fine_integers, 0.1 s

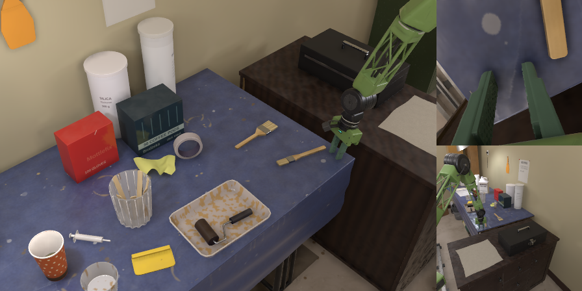R 785 44 741, 16 13 -98, 64 -77 0, 28. Base. Camera 887 1409 1974, 17 -72 -67, -97 -24 0
78476,4384,74104,-28744,-10375,-3048,2841,0,0,0

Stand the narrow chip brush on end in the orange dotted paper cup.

78515,4416,74084,-28749,-10381,-3061,2850,-13,-9,-1
